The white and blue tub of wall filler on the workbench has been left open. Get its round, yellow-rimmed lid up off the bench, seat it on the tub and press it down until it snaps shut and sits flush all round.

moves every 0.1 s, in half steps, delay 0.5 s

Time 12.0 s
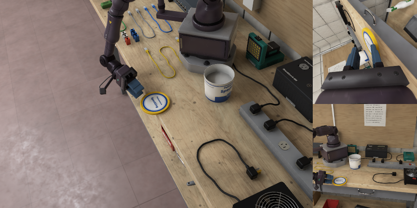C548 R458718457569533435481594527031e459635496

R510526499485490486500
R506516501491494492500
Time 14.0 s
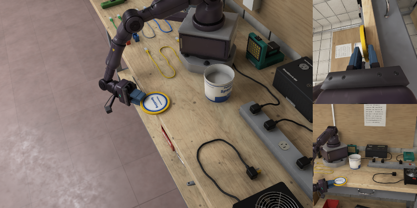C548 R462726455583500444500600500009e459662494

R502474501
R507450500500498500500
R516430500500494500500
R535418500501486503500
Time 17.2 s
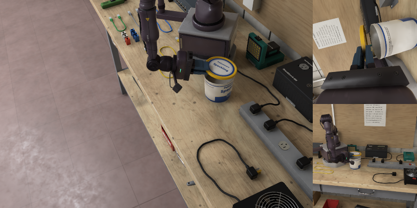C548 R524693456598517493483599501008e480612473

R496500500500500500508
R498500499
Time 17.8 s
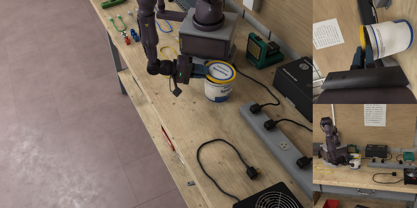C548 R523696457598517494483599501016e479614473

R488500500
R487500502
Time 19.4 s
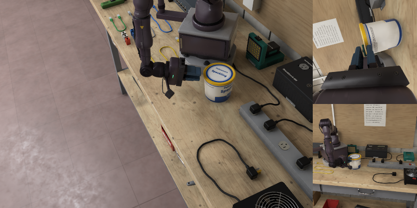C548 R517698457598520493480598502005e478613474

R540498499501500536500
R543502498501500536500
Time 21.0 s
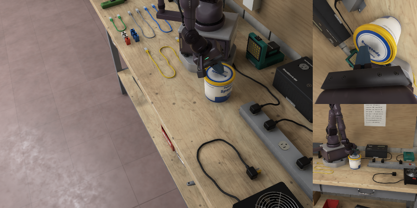C548 R536697458557582496418557506000e512584481

R500514500
R500514500
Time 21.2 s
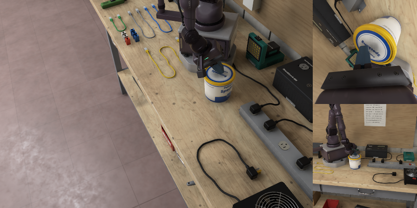C548 R536697458557582496418557506000e511585480

hold
hold
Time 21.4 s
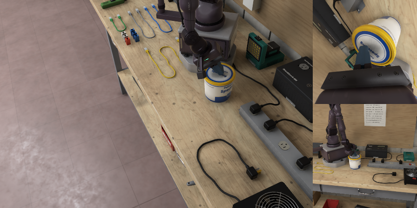C548 R536698458557582496418557506000e510586479

R500512500
R500514500
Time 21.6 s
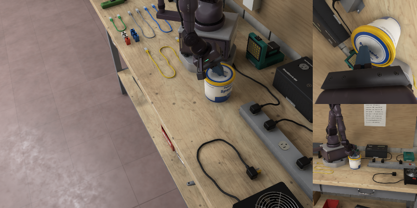C548 R536699458558582496419558506000e510586478

hold
hold
hold
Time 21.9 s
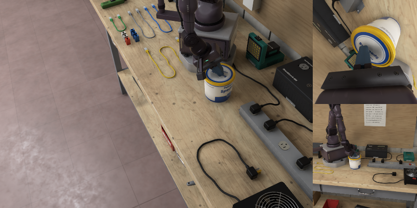C548 R536699458558581496419558505000e510587478

hold
R500510500
R500502500
R500492500
R496478500499500502523
R483460497
R467448492500500500540
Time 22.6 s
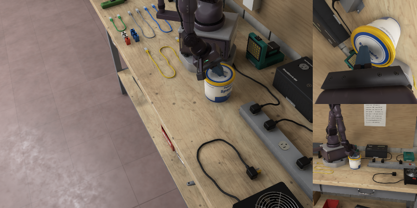C548 R536699458558581496419558505000e509587478

R452442487500500500533
R444440485500500500540
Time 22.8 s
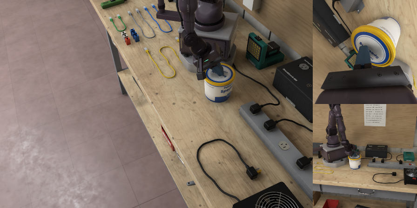C548 R536698458557582496418558506000e510586479

R444442485
R449448488502500501517
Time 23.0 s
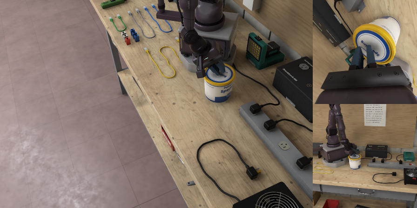C548 R535694458557582496418557505023e513583483

R461462491
R476478493
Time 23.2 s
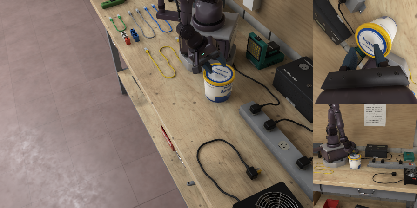C548 R530688457557582496418557505056e515580488

R489490498
hold
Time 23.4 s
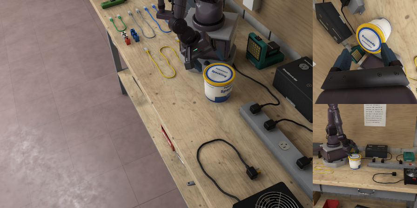C548 R522680455557582496418557505093e516578492

R500500500
hold
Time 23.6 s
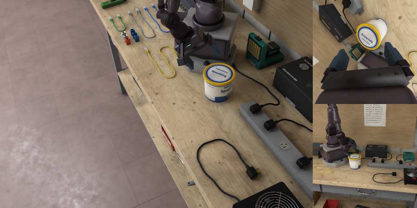C548 R519677454557582496418557506094e517578494

hold
hold
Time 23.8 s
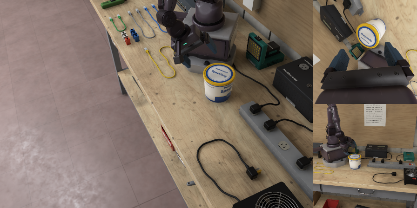C548 R518676454557582496418557506094e517578495

hold
hold
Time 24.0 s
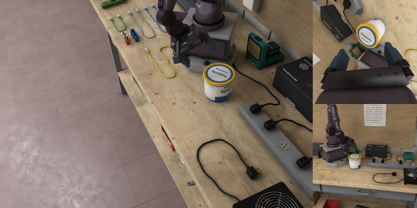C548 R518676454557582496418557506094e517578495

hold
hold
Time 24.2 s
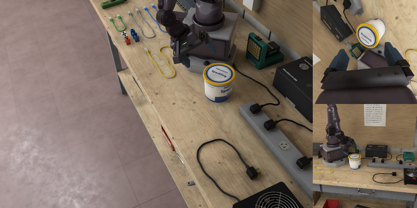C548 R518676454557582496418557506094e517578495

hold
hold
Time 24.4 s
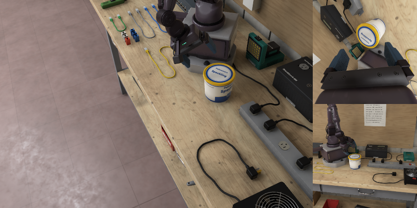C548 R518676454557582496418557506094e517578495

hold
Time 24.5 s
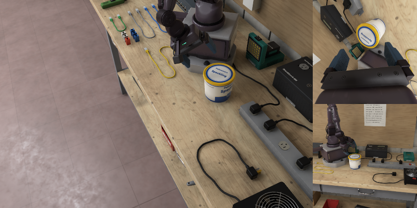C548 R518676454557582496418557506094e517578495

hold
hold
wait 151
done
